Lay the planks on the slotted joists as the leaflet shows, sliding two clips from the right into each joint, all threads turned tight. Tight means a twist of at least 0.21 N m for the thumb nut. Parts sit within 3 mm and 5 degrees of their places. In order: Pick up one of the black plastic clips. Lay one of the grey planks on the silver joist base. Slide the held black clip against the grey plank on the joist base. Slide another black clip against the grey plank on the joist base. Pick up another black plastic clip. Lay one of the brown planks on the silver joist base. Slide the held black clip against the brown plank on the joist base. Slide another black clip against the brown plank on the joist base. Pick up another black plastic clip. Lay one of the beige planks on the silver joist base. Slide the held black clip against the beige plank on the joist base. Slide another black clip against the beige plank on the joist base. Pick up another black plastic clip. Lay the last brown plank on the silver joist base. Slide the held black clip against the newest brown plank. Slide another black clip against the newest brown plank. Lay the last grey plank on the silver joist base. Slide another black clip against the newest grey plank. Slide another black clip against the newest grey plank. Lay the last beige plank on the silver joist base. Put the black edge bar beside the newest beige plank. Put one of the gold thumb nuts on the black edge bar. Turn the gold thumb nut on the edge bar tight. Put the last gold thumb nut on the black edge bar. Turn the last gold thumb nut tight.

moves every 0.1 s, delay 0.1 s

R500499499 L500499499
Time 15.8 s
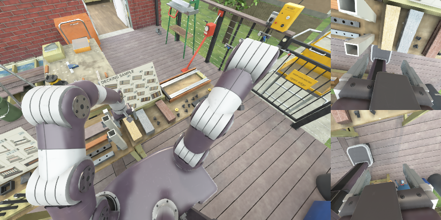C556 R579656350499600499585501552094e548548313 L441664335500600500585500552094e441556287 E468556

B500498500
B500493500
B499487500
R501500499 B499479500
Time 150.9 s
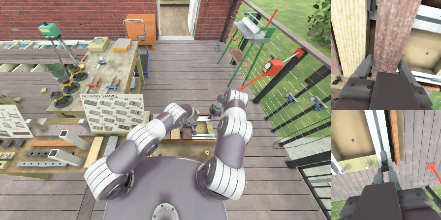C555 R593714378500600500500500600019e575607334 L538716352491600500600509500075e507612317 E500555

L495492511500500508500
L492496505
L489499501501500501500
L488500500
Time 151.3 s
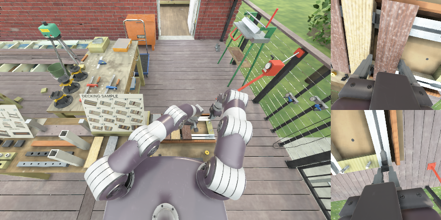C555 R593715378500600500500500600019e574607334 L536714355484599500599516500075e507614318 E500555

L491500500
hold
hold
hold
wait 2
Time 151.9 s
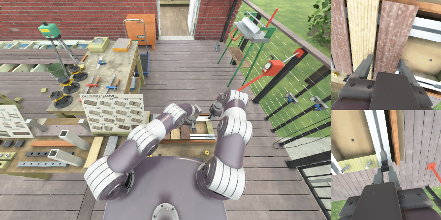C555 R593714378500600500500500600019e574607334 L534714355483599500599517500075e506612318 E500555

R498500501
hold
R499500501
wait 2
R498502500
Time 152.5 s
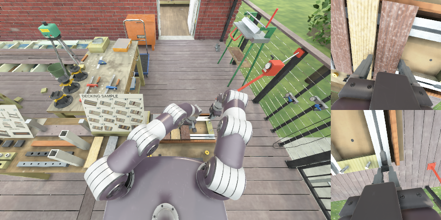C555 R593715379500600500500500600019e574607334 L534714355483599500599517500075e506612318 E500555

R497504499
R496505499
R495504500
R494503501
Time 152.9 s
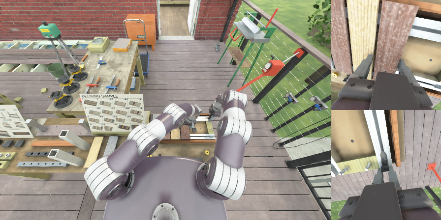C555 R592716378500600500500500600019e574608335 L534714355483599500599517500075e506612318 E500555

R494503502
R494504502
R495503502500499500500
R496504501
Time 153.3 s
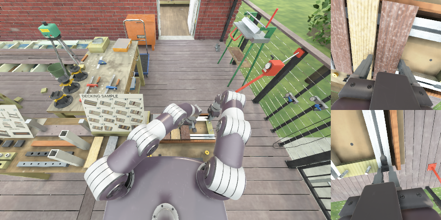C555 R590718379500600500500500600019e573610335 L534714355483599500599517500075e506612318 E500555

R497505500
hold
R498502500
hold
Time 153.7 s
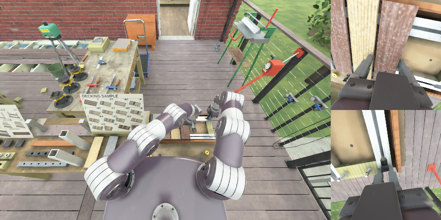C555 R590719379500600500500500600019e572610335 L534714355483599501599517500075e506612318 E500555

hold
L502498500499500499500
R497502500 L505496501499500497500
R489502500 L505491501500500492500
R479501500 L501487501500500488500
R468500500 L498480501500500489500
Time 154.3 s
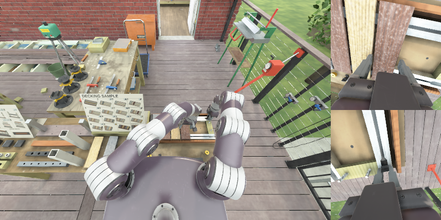C555 R587719379500600500500500600019e570609336 L536712355491600500600509500075e504606319 E500555

R460499500 L496476500500500492500
R455499500 L489477496
R453499500 L478482492500500499519
R452499500 L464491487
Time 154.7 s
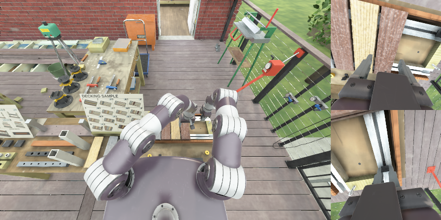C555 R571719379501600500500500600019e560606338 L533703354500600501600500500075e500593319 E500555

R453499500 L454497484
R458500500 L449500481
R466500500 L448500481
R476500500 L448500481
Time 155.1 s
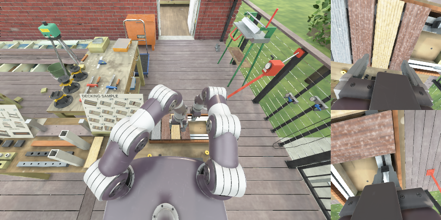C555 R554718379501600500500500600019e549604339 L515701347501600501600499500094e492582319 E500555

R483500500 L449501482
R491500500 L458501485
R497500501500500500510 L469501489
R499500501500500501509 L483501494
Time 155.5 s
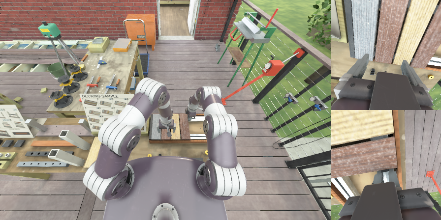C555 R548718379501600500500500600019e547604339 L496701340501600501600499500094e484578320 E500555

hold
hold
hold
hold
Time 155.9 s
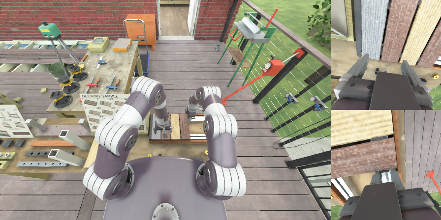C555 R548718379500600500500500600028e547604339 L494701339500600500600500500094e483578320 E500555

R500500500
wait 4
R500500500
L500500501
hold
hold
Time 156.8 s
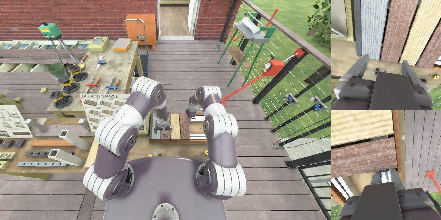C555 R548718379500600500500500600028e547604339 L494701339500600500600500500094e483578320 E500555

hold
R503494500 L489500496
R504487500500500500518 L477500492
R501478497500502500500 L463501487500501500500
R495474492500504500500 L453501483
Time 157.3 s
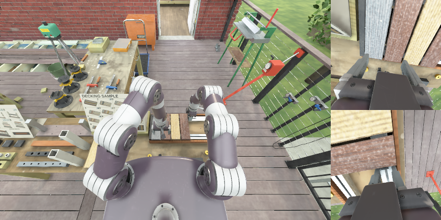C555 R549715379500600500500500600046e547600338 L488701337500600500600500500094e478576321 E500555

R486481483500510500500 L448500481
R478493473499515500500 L447500481
R473499467499518500500 L447500480
R471501465499519500500 L447500480
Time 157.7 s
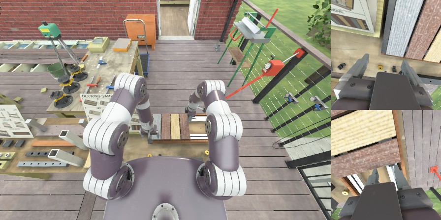C555 R543709371500600500516500599046e542591335 L467701329500600500600500499094e463574324 E500555

R471501464500520500500 L447500482
R471501463500520501500 L447500482
R471501463499520501500 L447500481
R471501463499520501500 L448500481
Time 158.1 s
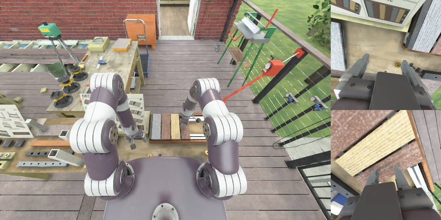C555 R531709355500600501543499590046e533586330 L445701321502600500600498499094e441574322 E500555

R471501463499520501500 L448500481
R471501464499520501500 L447500481
R471501464499520501500 L447500481
R471501464499520500500 L447500481499501502500
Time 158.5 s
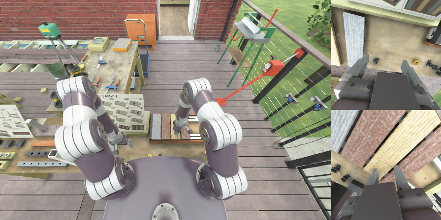C555 R519709340500600500567500574046e523583325 L424701313502600501600498499094e419574314 E500555

R471501464499520500500 L448500481
R471500465500520500500 L450500483
R471500465500520500500 L458500486
R471500466499521501500 L469500490
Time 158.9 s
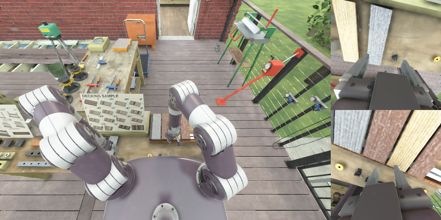C555 R508709325501600501586499552046e509582317 L403701305501600500600499498094e405574302 E500555

R471500466499521501500 L484500495
R471500466499520501500 Le514503484
R472501467499518501500 Le517503487
R474503471499517502500 Le518503487
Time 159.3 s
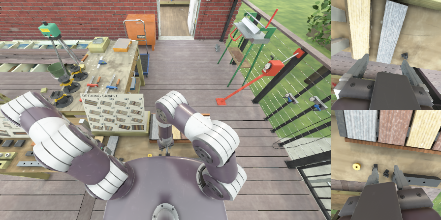C555 R496709310501600501597499525046e500583304 L397702303500600500600500498094e402575300 E500555

R481510480499512502500 Le517503486
R489516490499506501500 Le517503486
R496513497 Le517503486
L500500502500500500500
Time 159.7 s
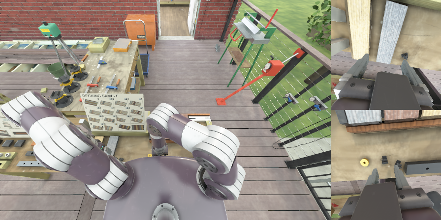C555 R490714303501600500599499510046e496588298 L397701303500600500600500498094e402575300 E500555

hold
hold
hold
hold
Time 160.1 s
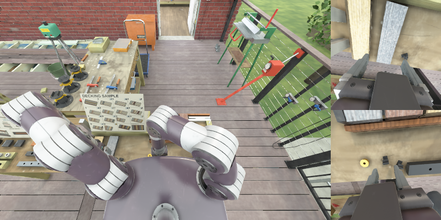C555 R490714302500600500599500510046e497588298 L397702303500600500600500498094e402575300 E500555

R501500501500501500500
R501500502 L502499502
L503499502
hold
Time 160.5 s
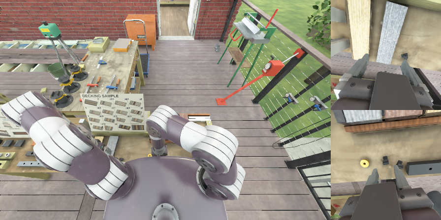C555 R490714303500600500600500509046e497588298 L398701304500600500600500498094e403574300 E500555

L501500501
hold
hold
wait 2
R502508500500499500484
